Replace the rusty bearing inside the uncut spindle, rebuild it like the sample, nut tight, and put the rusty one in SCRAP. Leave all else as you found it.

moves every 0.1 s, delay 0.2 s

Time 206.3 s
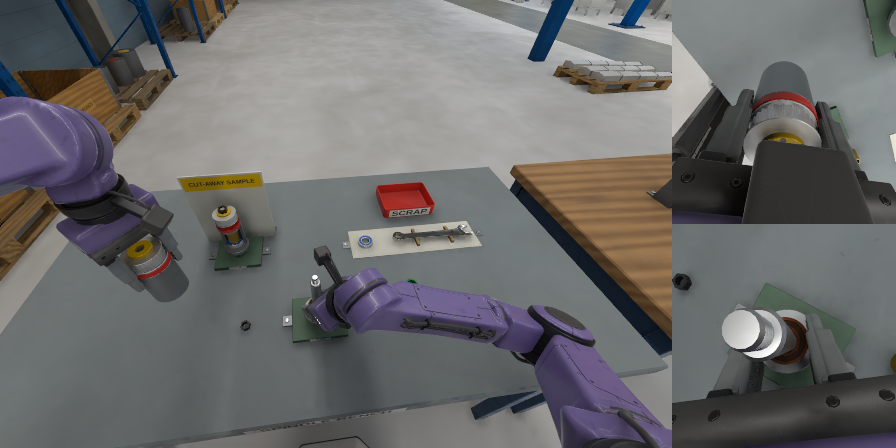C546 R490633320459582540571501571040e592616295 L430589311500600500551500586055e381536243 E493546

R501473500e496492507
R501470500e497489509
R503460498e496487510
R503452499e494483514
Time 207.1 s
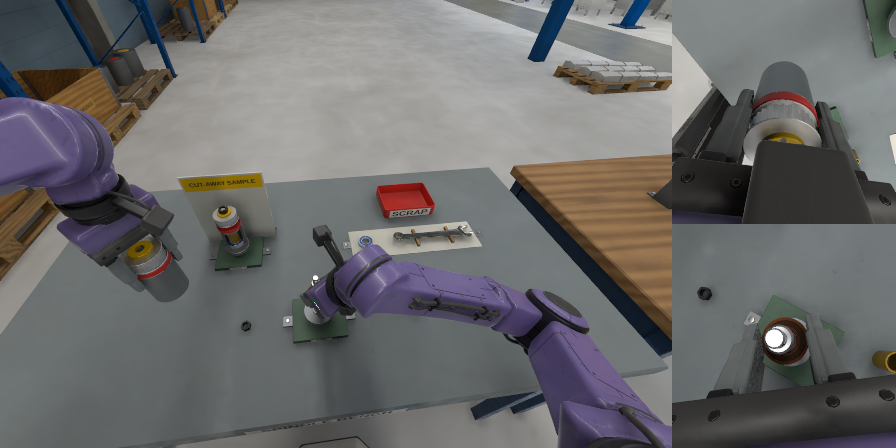C546 R490619320459582540571501571040e589610300 L430590311500600500551500586055e381536243 E493546

R502456499e494470516
R502465499e497467513
R501477499e499474509
R500488499e500485505
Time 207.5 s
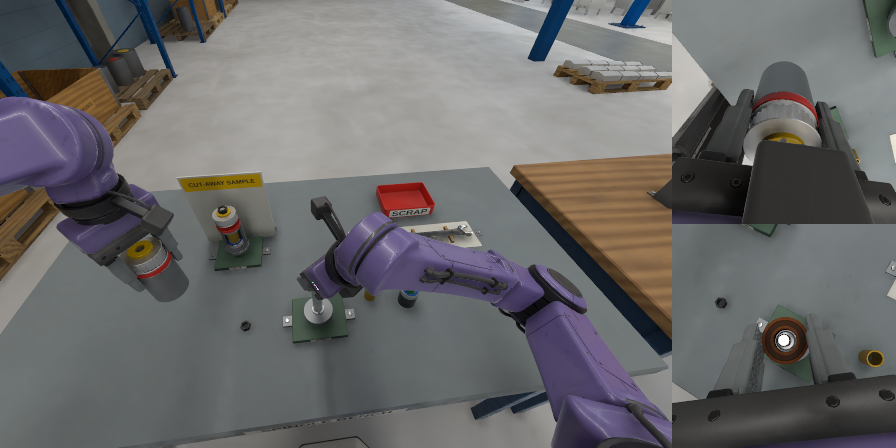C546 R490604320459582541571500571040e586600306 L430589311500600500551500586055e381536243 E493546

R500494499e500494502
Re499499500
hold
hold
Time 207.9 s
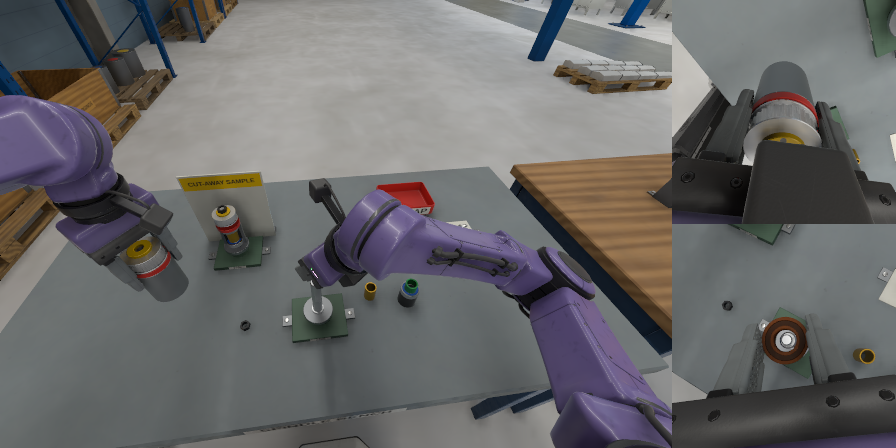C546 R490598319459582540571500571040e586593308 L430589311500600500551500586055e381536243 E493546

R504500505500501500500
R509500513500503500500
R518501526500505500500e513514492
R527502538500508500500e522509489
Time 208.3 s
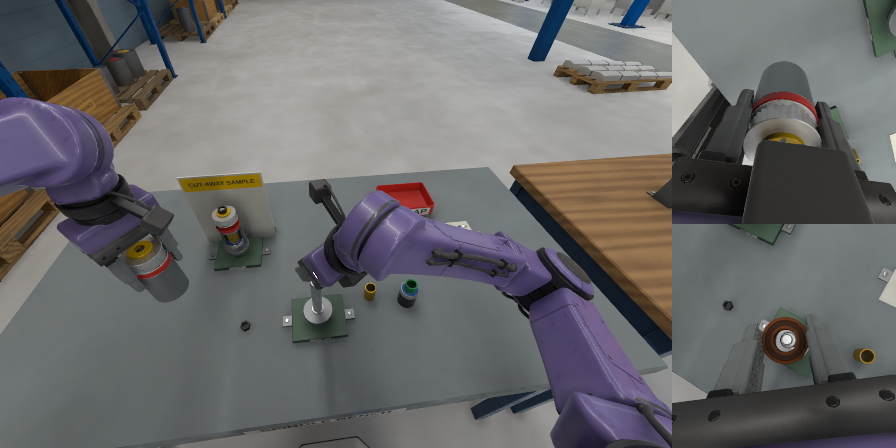C546 R490598320459582540571500571040e585594308 L430589311500600500551500586055e380536243 E493546

R535504549500510500500e530501487
R539505556501511499500e536488487
R541506559501511500500e536483486
R541507560501512500500e530484487
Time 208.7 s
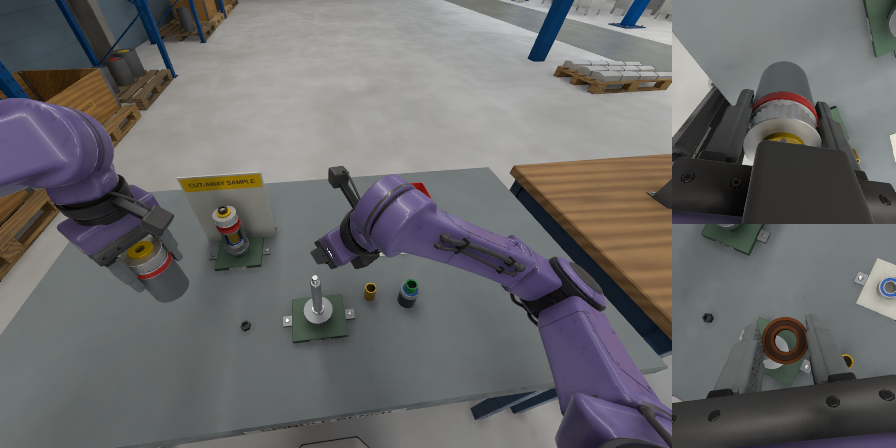C546 R498599331462582543576501565040e591596305 L430590311500600500551500586055e380536243 E493546

R541508560500512500500e521492489
R541509559500512500500e513497492
R541511559500512500500e512496493
R541513559501512500500e507496496
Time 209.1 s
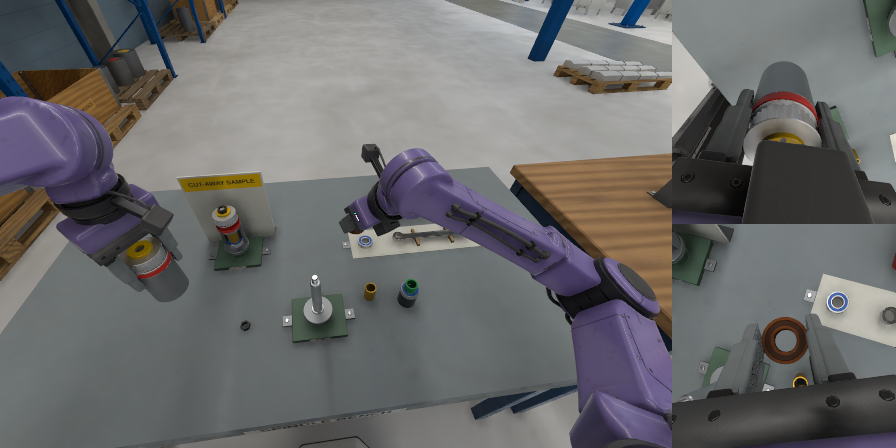C546 R511601352469582548584500554040e601591301 L430589311500600500551500586055e380536243 E493546

R541515558501512500500e503499498
R540516558501511500500e498502501
R539518557501511500500
R539518558500512500500
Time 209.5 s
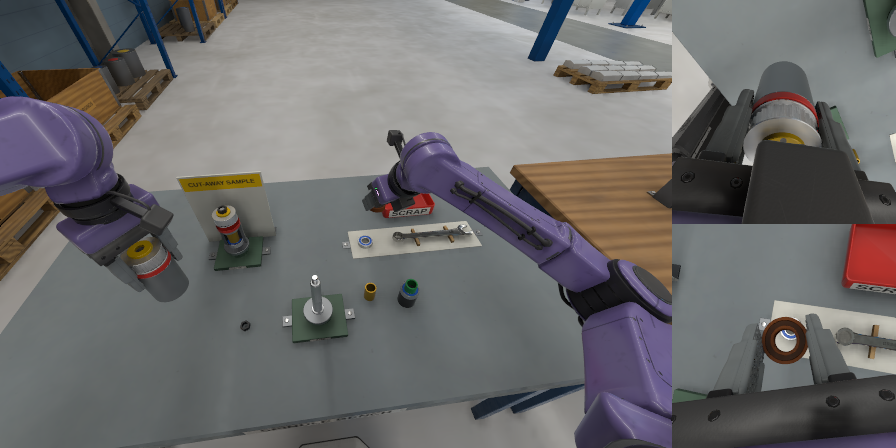C546 R525606372476582552591500542040e604590299 L430589311500600500551500586055e380536243 E493546

R539518557500512500500
R539519557500512500500e480506511
R538520556501511500500e476507513
R537521555501511500500e472504515
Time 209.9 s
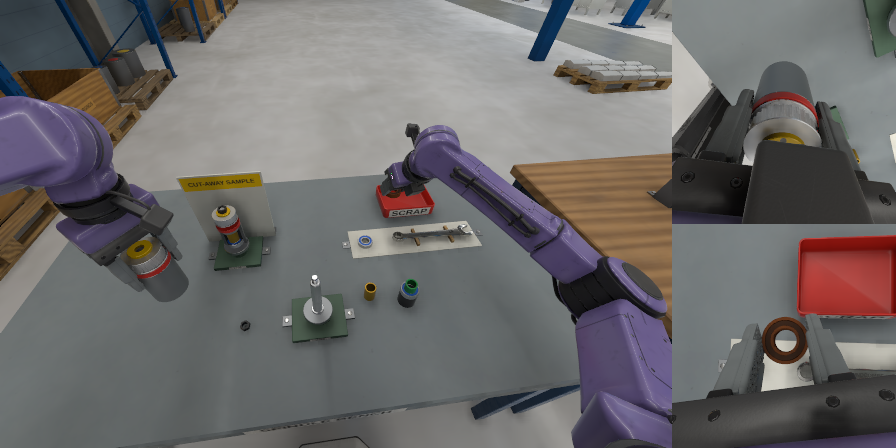C546 R539612392483582554596501529040e601590301 L430589311500600500551500586055e380536243 E493546

R533525547501510499500
R525529537501508499500
R515528523
R507523511
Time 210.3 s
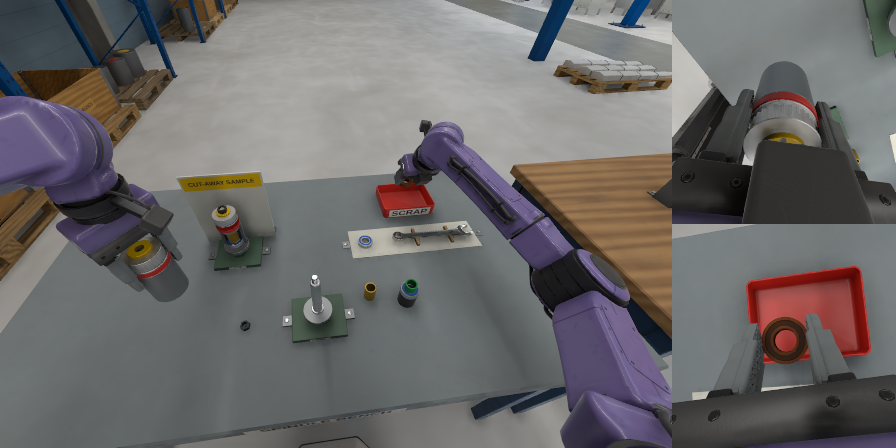C546 R552619411490582556599501517040e593591306 L430589311500600500551500586055e380536243 E493546

R501514503
hold
R499501499
hold
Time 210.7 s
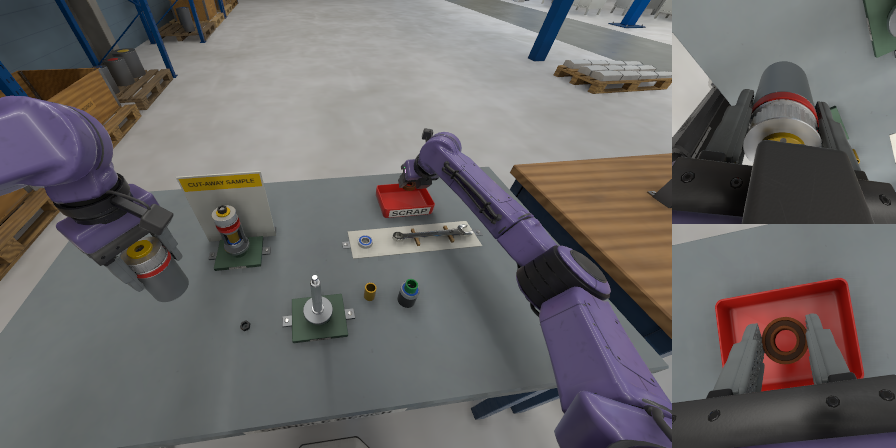C546 R556628417493582557599500513040e589592307 L430589311500600500551500586055e380536243 E493546

hold
R500504499
R500509499
R500520499
R500527500e495513499
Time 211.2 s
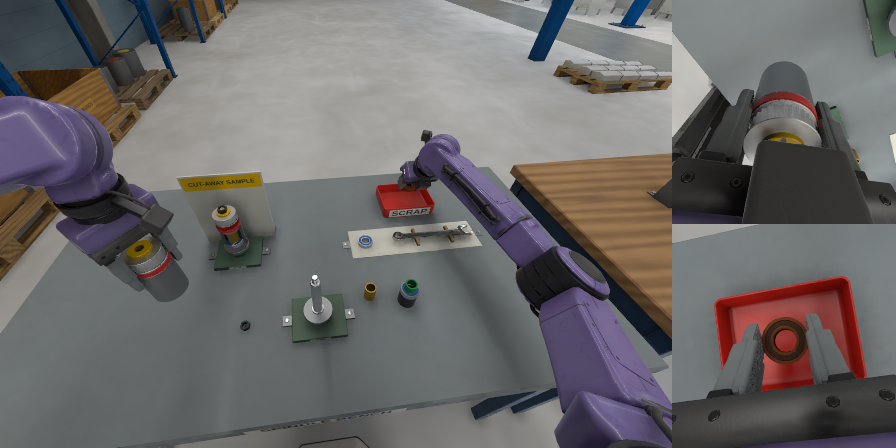C546 R556628417493582557599500513040e589592307 L430589311500600500551500586055e380536243 E493546

R500530499e497512498
R500526499e497510498
R500519499e499506498
R501513499e499505499
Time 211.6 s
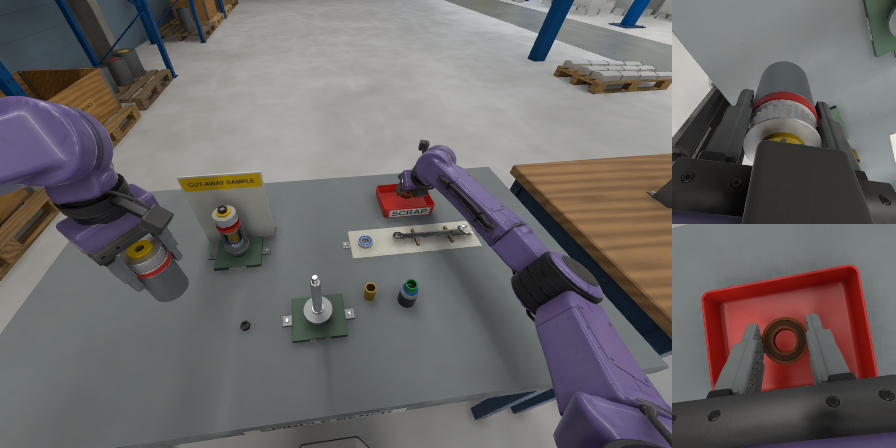C546 R556637417493582557599500513040e588595307 L430589311500600500551500586055e380536243 E493546

Re499503500
R500512502500501500518
R500509502
hold
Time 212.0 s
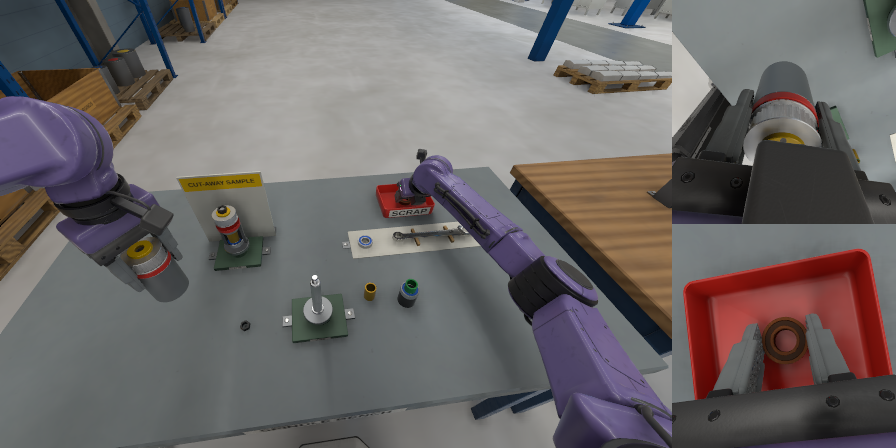C546 R556642417493582557599500513040e588597307 L430589311500600500551500586055e380536243 E493546

hold
hold
hold
R501493499
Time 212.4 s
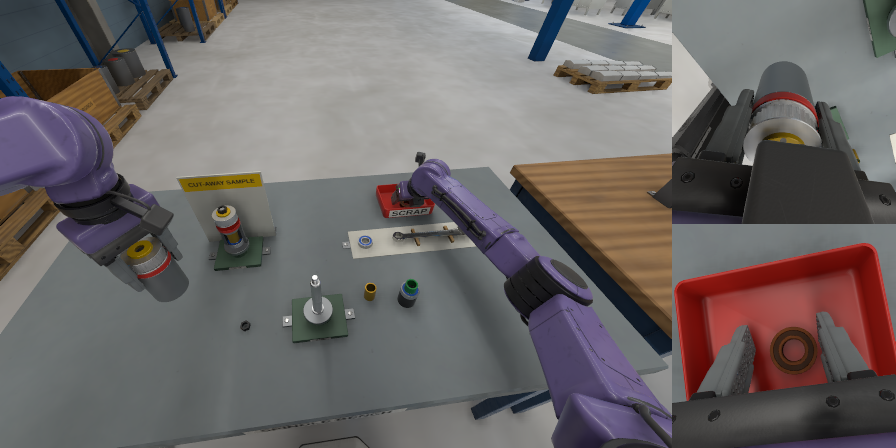C546 R555645418493582557599500512058e586598307 L430589311500600500551500586055e380536243 E493546

R500484499
R500468499
R499457498e505487502
R494454492500499501500e508489500
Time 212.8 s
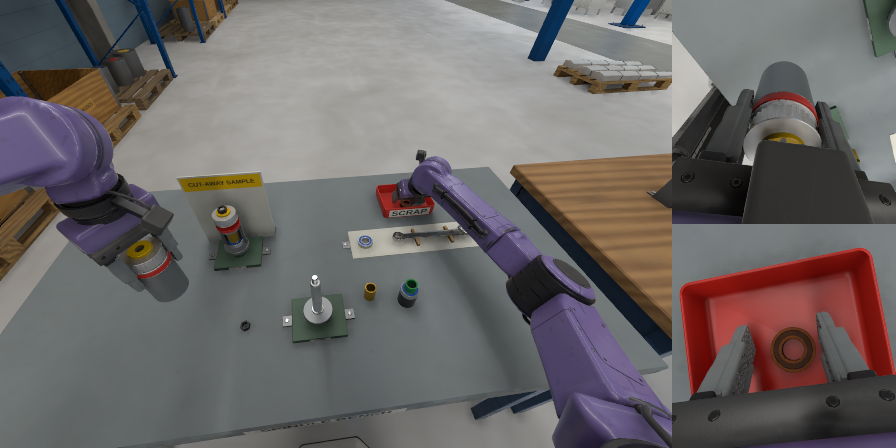C546 R556642418493582557599500512058e587597307 L430589311500600500551500586055e380536243 E493546

R487463483500498500500
R476478471500496500500
R466492459500495500500
R459501450500494500500e521510486
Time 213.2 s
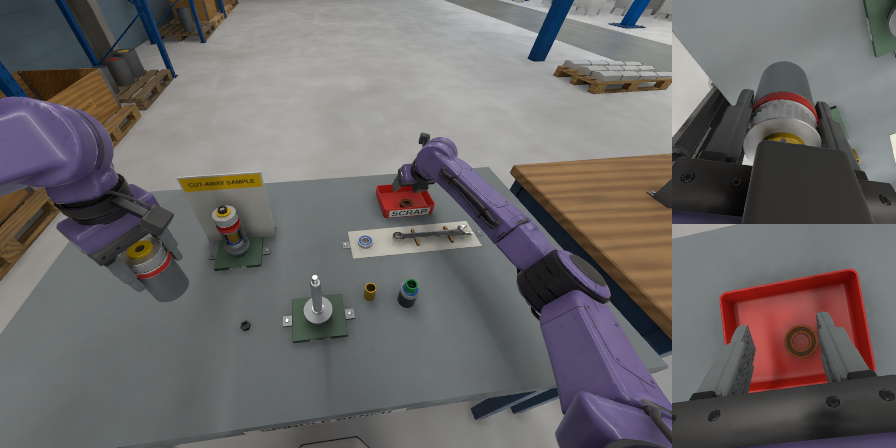C546 R553628415492582557599500513058e590593307 L430589311500600500551500586055e380536243 E493546

R456505446500494500500e517512487
R454507445499493500500e513511489
R454507445499493500500e509509491
R456507448499493501500e506507494
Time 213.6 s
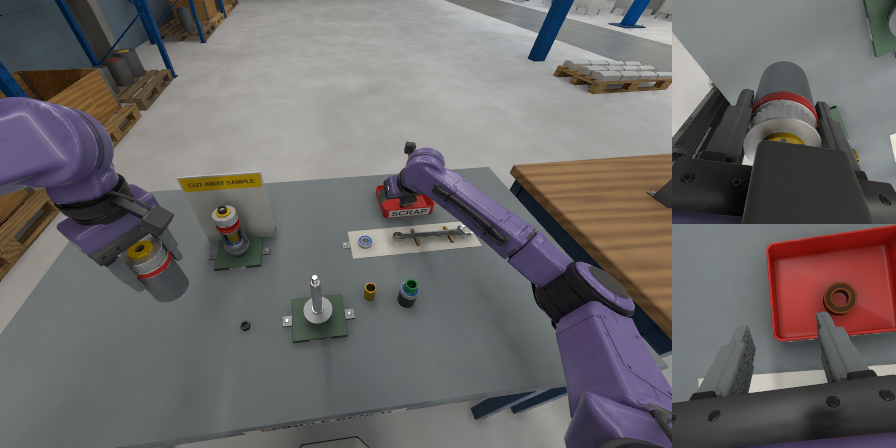C546 R539628399489581557598500520058e597596303 L430589311500600500551500586055e380536243 E493546

R461506452499494500500e504506495
R470505463e501504498
R479503474499497500500e499504499
R489502486
